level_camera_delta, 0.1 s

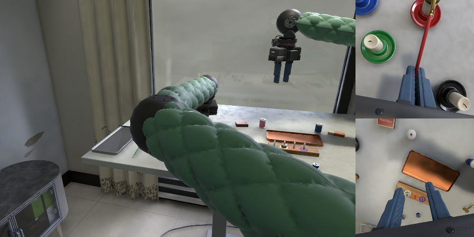R 401 215 972, 0 100 0, 93 0 36, 34. L 94 416 1018, -5 90 43, 99 0 13, 3. Camera 457, 0 36 93, 100 1 0

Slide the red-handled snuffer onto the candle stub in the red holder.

R500500500 L500506500500500500497
